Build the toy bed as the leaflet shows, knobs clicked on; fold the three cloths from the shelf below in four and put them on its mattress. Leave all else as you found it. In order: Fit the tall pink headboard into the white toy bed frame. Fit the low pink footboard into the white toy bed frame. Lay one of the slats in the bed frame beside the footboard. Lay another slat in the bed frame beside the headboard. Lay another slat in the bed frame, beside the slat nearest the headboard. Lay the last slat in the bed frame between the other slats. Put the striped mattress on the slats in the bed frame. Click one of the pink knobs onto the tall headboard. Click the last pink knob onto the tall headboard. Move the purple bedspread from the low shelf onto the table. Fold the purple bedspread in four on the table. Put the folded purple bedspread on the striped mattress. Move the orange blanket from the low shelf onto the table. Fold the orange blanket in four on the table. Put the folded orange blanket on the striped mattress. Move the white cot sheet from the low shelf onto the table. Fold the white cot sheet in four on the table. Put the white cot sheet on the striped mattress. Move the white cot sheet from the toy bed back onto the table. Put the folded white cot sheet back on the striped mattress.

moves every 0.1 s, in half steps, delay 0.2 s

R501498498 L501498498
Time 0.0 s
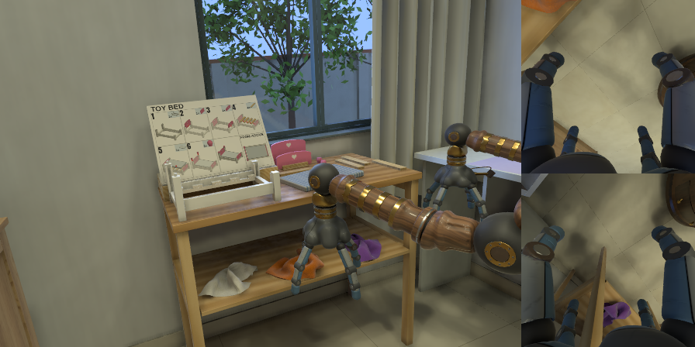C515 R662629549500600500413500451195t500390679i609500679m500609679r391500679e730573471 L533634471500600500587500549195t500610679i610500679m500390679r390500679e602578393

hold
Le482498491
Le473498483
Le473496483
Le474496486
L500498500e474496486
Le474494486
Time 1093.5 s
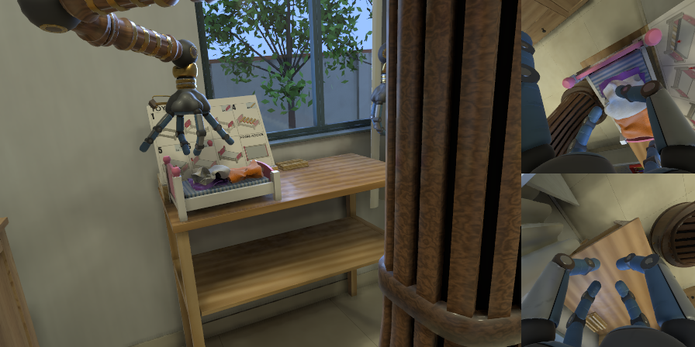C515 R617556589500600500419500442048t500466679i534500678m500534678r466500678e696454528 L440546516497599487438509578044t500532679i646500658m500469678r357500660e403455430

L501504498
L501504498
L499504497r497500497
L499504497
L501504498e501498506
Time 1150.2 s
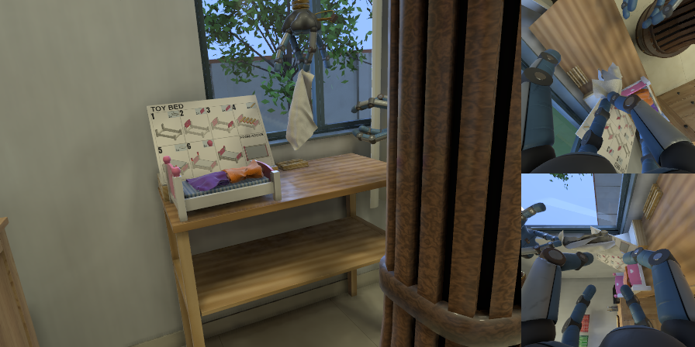C515 R576537540415503553464571439079t500451679i549500679m500550679r451500679e724486477 L536491572500600500557500418000t500512682i615500677m499493682r385500677e465418495

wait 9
Rt500499500i502500500m500501500r498500501
Rt500488504i516500503m500512503r484500503
Rt500467506i548500503m500532505r452500503
Rt500452501i580500487m500547501r420500486
Rt500457496i569500480m500545496r431500480
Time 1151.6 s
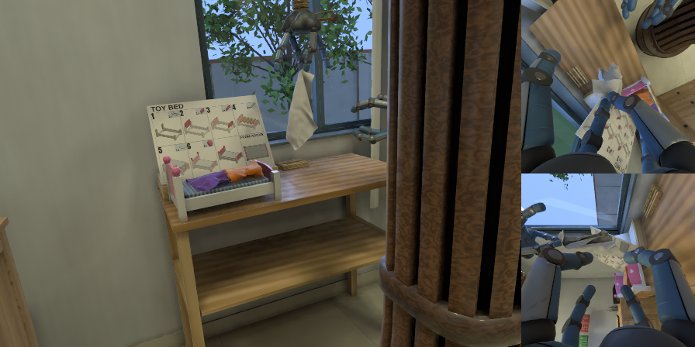C515 R576537540415503553464571439086t500447680i554500680m500553680r446500680e724486477 L536491572500600500557500418000t500512682i615500677m499493682r385500677e465418495

Rt500474495i538500483m500529495r461500482
Rt500490497i516500489r484500489
Rt500496499i511500491r490500492
hold
Rt500509500m500497500r494500496
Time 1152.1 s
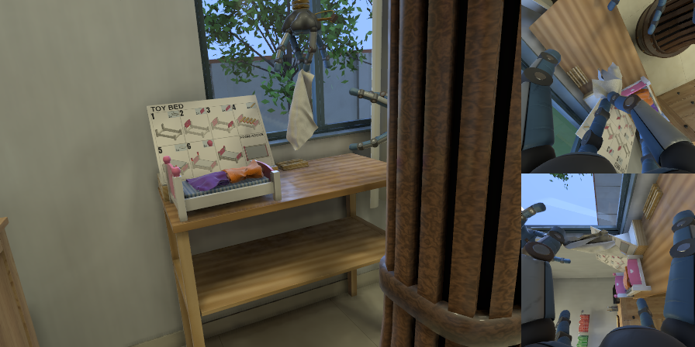C515 R576537540415503553464571439195t500392680i637500665m500608679r363500664e724486477 L536491572500600500557500418000t500512682i615500677m499493682r385500677e465418495

R499498497499500502500t500513500m500491500 L499494497
R499500497498500503500t500511499i501500499m500489499 L502488497
R498502496498498506500t500507499m500490499 L502484497
R498502496498496506500t500505500m500489500 L503482495
R498502499497496508500t500505500m500488500 L505478496
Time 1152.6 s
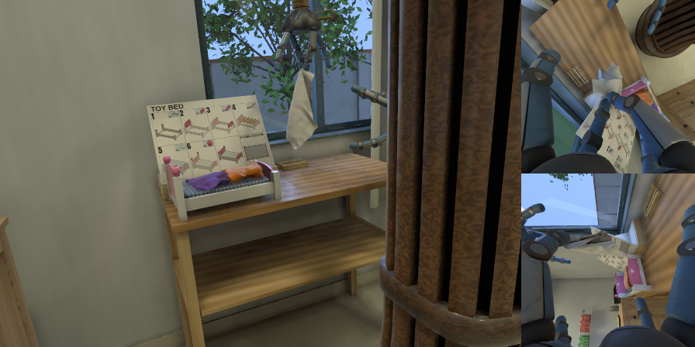C515 R577537540415503553464570438178t500403679i645500658m500600679r354500657e724486477 L536490572500600500557500418000t500512682i615500677m499493682r385500677e466418495

R498502499497498508500t500506500m500488500 L507474497
R499502497498498511500t500507500m500488500 L507472497e515488502
R499502497498496511500t500507500m500488500 L505472496e516484501
R498504499497496508500t500507500m500488500 L505472496e515490502
R498504499497496508500t500508500m500488500 L505474496
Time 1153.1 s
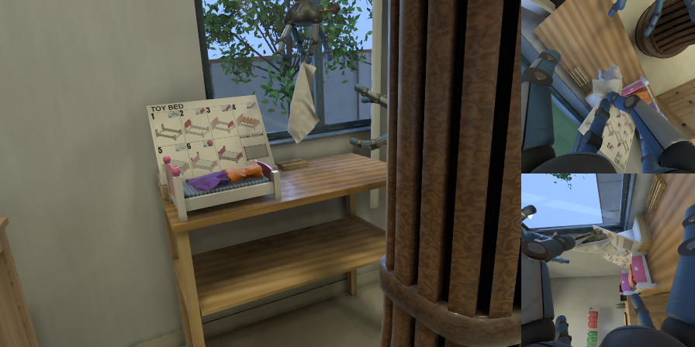C515 R576538540414498551461566436153t500411679i646500657m500584679r354500657e723486482 L538484572500600500557500418000t500512682i615500677m499493682r385500677e467415494

R499502497498496511500t500508500m500488500 L507474497
R498502496498496511500t500508500m500488500e490508515 L507472497
R498504496496496510500t500508500m500488500e493512507 L508472495
R498502496496496510500t500509500m500488500e493516503 L508474495e513508509
R498502499497496508500t500512500m500488500e493518500 L508474495e511516512
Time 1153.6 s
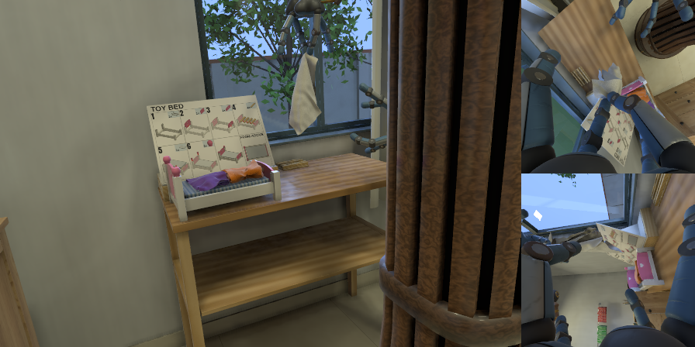C515 R576539540412490547457560432119t500425679i646500657m500563679r354500657e721486487 L540477572500600500557500418000t500512682i615500677m499493682r385500677e470412494

R498502499499496509500t500512500m500488500e493518500 L507476497e512512510
R498502499498496511500t500512500m500488500e492518502 L509476496
R499504497496496510500t500512500m500488500 L510476495
R499502497496496510500t500512500m500493500e492518502 L512476496
R498502499498498511500t500512500m500494500 L512478496
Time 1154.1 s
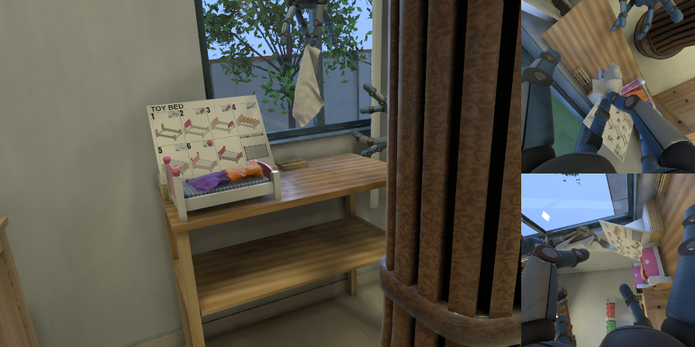C515 R576540540412484545455554429086t500441679i646500657m500547679r354500657e719490486 L542471572500600500557500418000t500512682i615500677m499493682r385500677e472412495

R498502499498498511500t500512500m500496500e493520500 L513478494
R498502496497496508500t500502499m500498499e492516502 L515478495
R499504497497496508500t500503498i498500502m500492497r502500501 L517480496
R498502499496496510500t500504500i501500500m500499500r501500500e491518504 L518480495
R498504499496496510500t500503501r499500499 L518480495
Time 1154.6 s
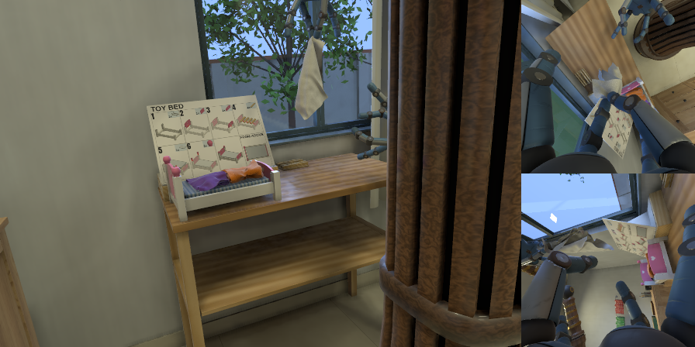C515 R576541540412477542452547426056t500460679i646500657m500536679r354500657e717495486 L546464572500600500557500418000t500512682i615500677m499493682r385500677e476410496

R498502496498498511500t500503501e490520501 L518480495
R498502496498498511500t500501499i499500500m500498499r499500500e490520501 L519480493
R498504499497496508500t500501500i501500499m500501500e489520502 L519482493
R498502499497496508500t500501500m500499500 L519482496
R498502499498496511500t500504499i501500499m500495498r503500503 L519482496
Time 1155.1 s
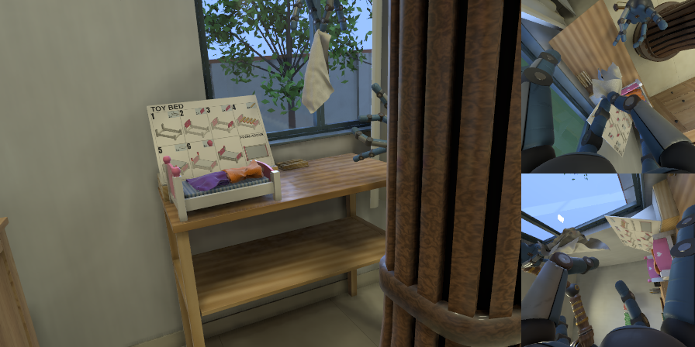C515 R576542540414470540450540423050t500464678i644500659m500534678r353500657e715499486 L552459571500600500557500418000t500512682i615500677m499493682r385500677e481408496

R499502497499498509500t500501500i502500498m500502500r502500502e488516504 L515484495
R498502496498498506500i504500496m500503501r500500499 L510486495
R497500498498498503500t500499501i505500496 L508490495
R497500498499498502500r498500498 L505494496
Rr495500496 L500496496
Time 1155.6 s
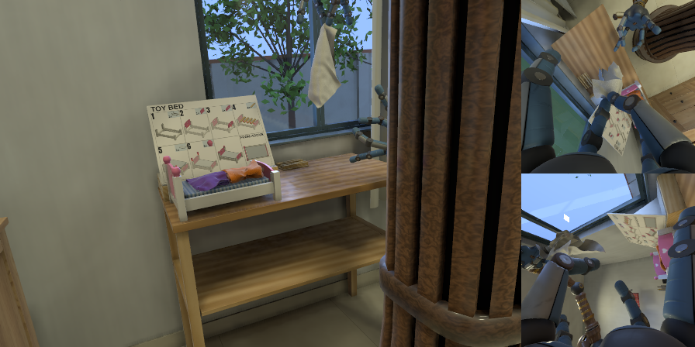C515 R576543540415464538450534421048t500466678i642500661m500534678r356500659e713503487 L557455571500600500557500418000t500512682i615500677m499493682r385500677e485406497

Ri501500499
Rr497500497
hold
hold
hold
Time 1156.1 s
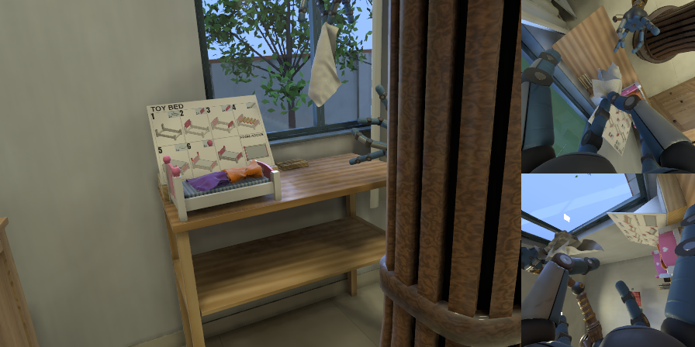C515 R576543540415463537450533420050t500465679i646500657m500535679r354500657e712503488 L558454571500600500557500418000t500512682i615500677m499493682r385500677e486406497

hold
R498498499501500503500
R497496498
R496496500499500502500e496508500
R494496501498498503500e494510501
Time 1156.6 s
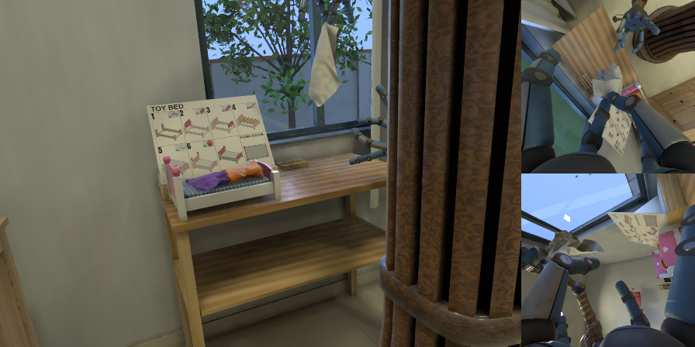C515 R576543540415463537450533420050t500465679i646500657m500535679r354500657e712504488 L558454571500600500557500418000t500512682i615500677m499493682r385500677e486406497

R493496500500498504500e491510506
R491496499500498504500
R490496501498498506500
R490494501498498506500
R491494499498498506500
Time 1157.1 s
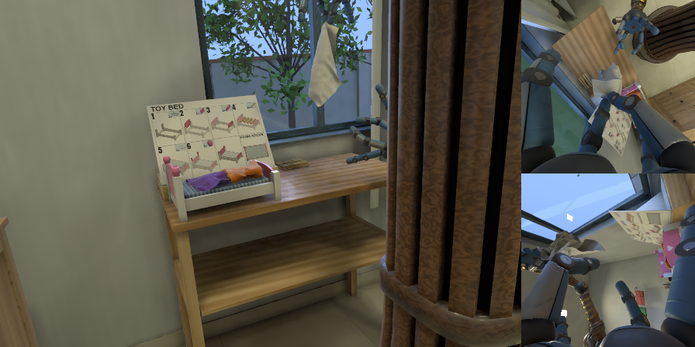C515 R574542541416460537450530419050t500465679i646500657m500535679r354500657e711506489 L558454571500600500557500418000t500512682i615500677m499493682r385500677e486406497

R493496500
R492496502498498503500
R492494502498498506500
R492494502498498506500
R490494501498498506500
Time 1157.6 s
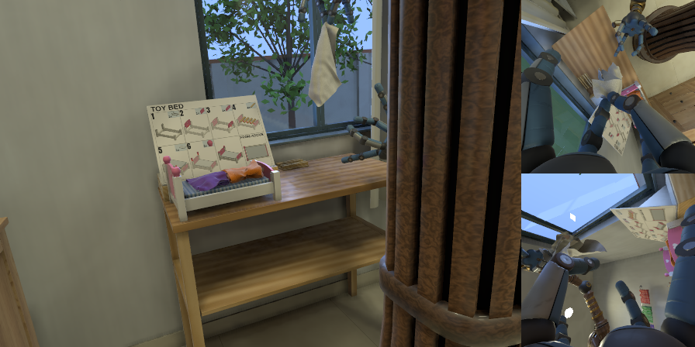C515 R572541542417456536450526417050t500465679i646500657m500535679r354500657e708508491 L558454571500600500557500418000t500512682i615500677m499493682r385500677e486406497

R490494501498498506500
R490496501498498506500
R492496502500498504500
R493494500500498504500
R493494500497498505500
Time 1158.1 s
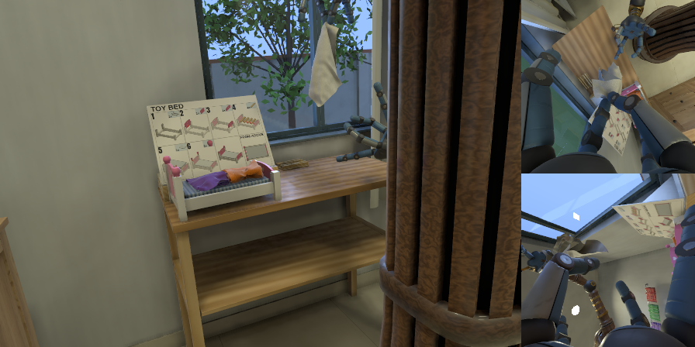C515 R570540543419452535451522416050t500465679i646500658m500535679r354500657e705510493 L558454571500600500557500418000t500512682i615500677m499493682r385500677e486406497

R490496501497498505500
R490496501498498506500
R490494501
R492494502500498504500
R492494502498498506500
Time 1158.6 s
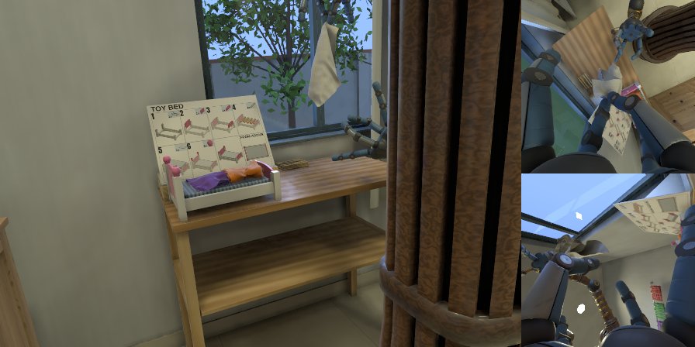C515 R568539544421449534451518415050t500465679i646500658m500535679r354500657e703512495 L558454571500600500557500418000t500512682i615500677m499493682r385500677e486406497

R492494502498498506500
R491494499498498506500
R491496499498498506500
R490496501498498506500
R490494501
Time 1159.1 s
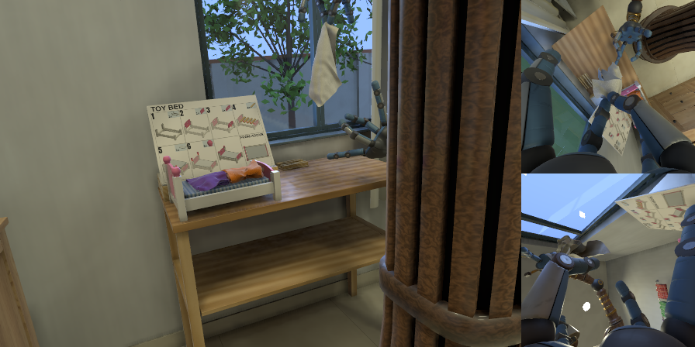C515 R566538545423445533452514413050t500465679i646500658m500535679r354500657e700514497 L558454571500600500557500418000t500512682i615500677m499493682r385500677e486406497

R492494502498498503500
R492494502498498506500e488514500
R492496502498498506500
R493496500498498506500
R491494499498498506500
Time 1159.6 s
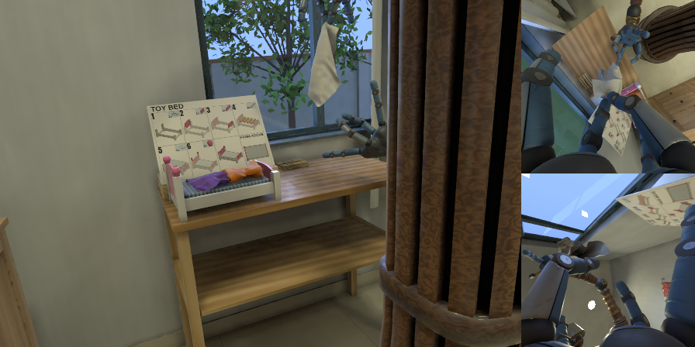C515 R564537546426442533454510412050t500465679i646500658m500535679r354500657e697517497 L558454571500600500557500418000t500512682i615500677m499493682r385500677e486406497

R490494501497498505500
R492496502498498503500
R492496502500498504500
R490494501498498506500
R490494501498498506500
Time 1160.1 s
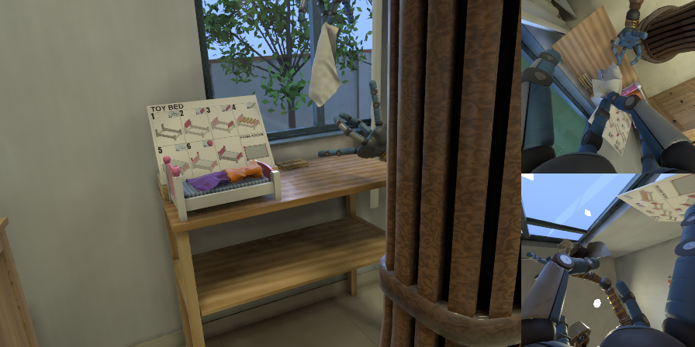C515 R562536547428439532455506411050t500465679i646500658m500535679r354500657e694519499 L558454571500600500557500418000t500512682i615500677m499493682r385500677e486406497

R491494499498500506500
R491494499498500506500
R493494500500498504500
R493496500498498503500
R493496500498498503500
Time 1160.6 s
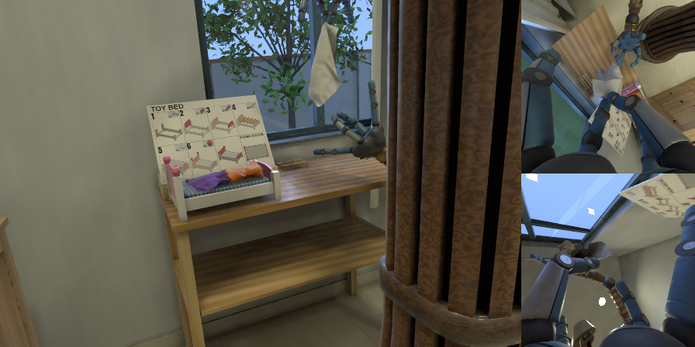C515 R560534548431435532456502410050t500465679i646500658m500535679r354500657e691522500 L558454571500600500557500418000t500512682i615500677m499493682r385500677e486406497

hold
R496498500501500503500
hold
R498498496500500500500
R499496497
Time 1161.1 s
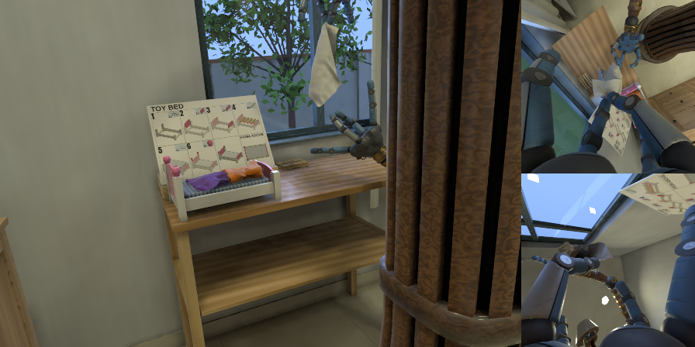C515 R559534548433433532457500410050t500465679i646500658m500535679r354500657e689523501 L558454571500600500557500418000t500512682i615500677m499493682r385500677e486406497

hold
hold
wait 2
R497498498499500502500
R497496498496500502500
R497496498496500502500
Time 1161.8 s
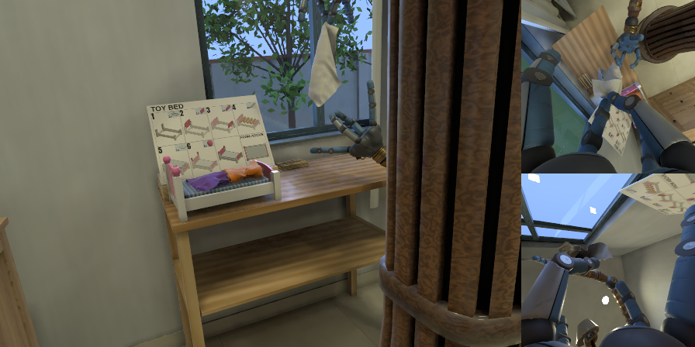C515 R558534548433433532457500410050t500465679i646500658m500535679r354500657e689523501 L558454571500600500557500418000t500512682i615500677m499493682r385500677e486406497

R495496497496502502500
R494496498493502503500
R496494500493502503500
R497494498493500503500
R495494497492500505500
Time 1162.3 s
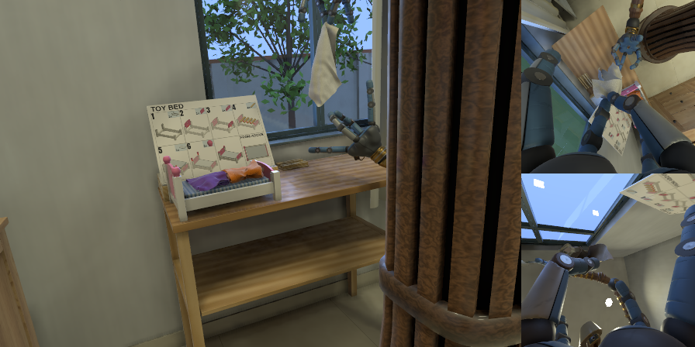C515 R557533549435433536457494410050t500465679i646500658m500535679r354500657e688525499 L558454571500600500557500418000t500512682i615500677m499493682r385500677e486406497

R495496497492502505500
R494496498495502504500
R494494498495502504500
R494494498493502503500
R495494497493500503500
